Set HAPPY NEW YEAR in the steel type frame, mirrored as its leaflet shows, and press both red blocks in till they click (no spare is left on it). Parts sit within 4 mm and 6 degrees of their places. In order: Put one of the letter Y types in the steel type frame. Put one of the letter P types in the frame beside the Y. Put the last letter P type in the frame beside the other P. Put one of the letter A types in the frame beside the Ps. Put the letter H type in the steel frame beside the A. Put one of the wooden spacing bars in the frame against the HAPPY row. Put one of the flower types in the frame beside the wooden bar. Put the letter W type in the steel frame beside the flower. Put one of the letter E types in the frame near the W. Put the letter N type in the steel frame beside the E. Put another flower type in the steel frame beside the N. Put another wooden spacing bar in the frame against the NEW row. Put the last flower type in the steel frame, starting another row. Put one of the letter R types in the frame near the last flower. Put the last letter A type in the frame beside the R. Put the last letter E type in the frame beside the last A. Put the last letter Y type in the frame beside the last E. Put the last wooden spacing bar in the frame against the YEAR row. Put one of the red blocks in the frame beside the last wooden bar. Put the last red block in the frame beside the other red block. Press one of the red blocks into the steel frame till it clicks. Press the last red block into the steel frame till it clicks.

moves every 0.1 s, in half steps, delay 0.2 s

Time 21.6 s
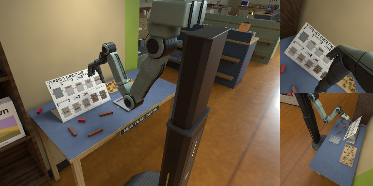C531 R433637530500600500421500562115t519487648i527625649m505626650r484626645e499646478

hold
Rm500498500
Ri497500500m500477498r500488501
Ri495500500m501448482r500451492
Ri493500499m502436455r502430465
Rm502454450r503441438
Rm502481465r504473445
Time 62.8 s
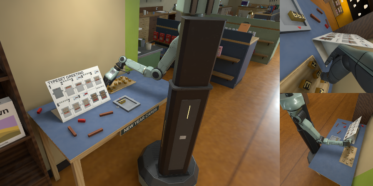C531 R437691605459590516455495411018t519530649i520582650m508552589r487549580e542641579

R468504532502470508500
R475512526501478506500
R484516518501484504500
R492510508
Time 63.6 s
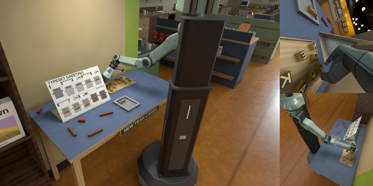C531 R428693613450587505480495402018t519530649i520582650m508552589r487549580e527627592

R501524498502502500500
R500516500
hold
hold
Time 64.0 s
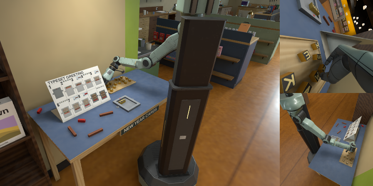C531 R428698612451587507479496402018t519530648i520582650m508552589r487549580e527627592

R500500500
hold
Rt500501500i500498500
R500500502t500505500i500495500
Ri500495500
Rt500504500i500494500
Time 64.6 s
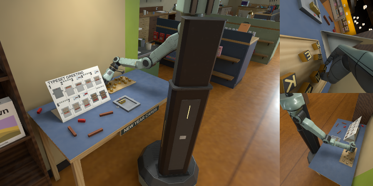C531 R428698612450587507479496402017t519531648i520581650m508552589r487549580e527627592

Rt500504500i501494500
Rt500499500i500498500
Rt501505499i501494498m500500499r500500499
Rt501511497i501490496m500500496r500500496
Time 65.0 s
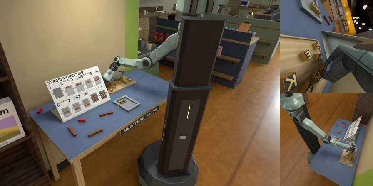C531 R428698613450587507479496402010t519534649i521576651m508552589r487549580e527627592

Rt501515496i502487496
Rm500500496r500500496
R500496500m500500496r500500497
R500482500i502487496r500500497
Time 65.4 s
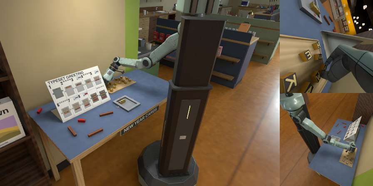C531 R428699613450587507479496402009t519535648i521575650m508552586r487549576e527627592

R502466500m500500496r500500497
R505456497500502500500m500500496r500501497
R508456492500508500500
R518474481500518500500m500500497r500501497
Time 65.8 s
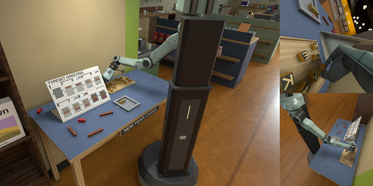C531 R428693613450586508479496402009t519535648i521575650m508553581r487549572e529629590

R527492473500526500500
R534500468500532500500t502514496m500501498r500501497
R539500462500536500500
R542502460500540502500
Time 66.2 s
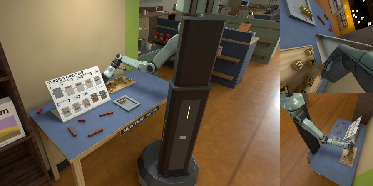C531 R433689609453587515464497407009t519535648i521575650m508553577r487550569e541640581

R542502460500542502500
R543500457500544500500
R547500454500548500500
R546500452500550502500
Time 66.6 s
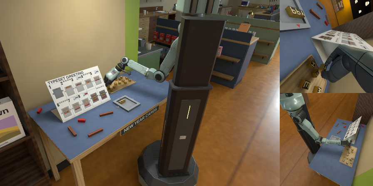C531 R443689600460587529437497423009t520536648i521575650m508554576r487551567e558650566

R543500455500548502500
R538500460500544500500
R537500463500542500500
R535500463500542500500
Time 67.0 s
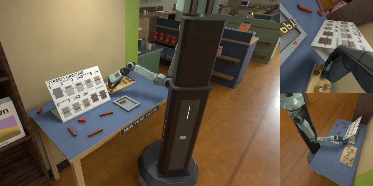C531 R453689591473587542413496451009t520536648i521575650m508554576r487551567e574654556

R533500464500542500500
R533500464500542500500
R533500464500542500500
R533502464500546500500
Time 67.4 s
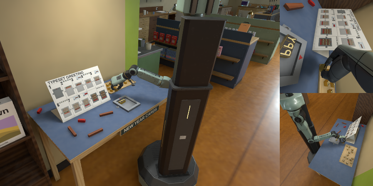C531 R461689583487587548402496482009t520536648i521575650m508554576r487551567e582654552

R532500462502548500500
R534500459502552500500
R537500455500558498500
R538500452500562498500
